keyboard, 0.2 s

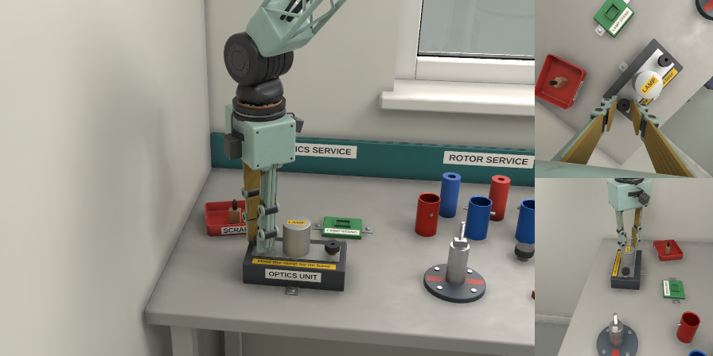R -15 666 1078, 0 100 0, 44 0 -90, 33. Base. Camera 745, 0 46 89, 100 0 0

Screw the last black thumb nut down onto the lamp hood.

> q17
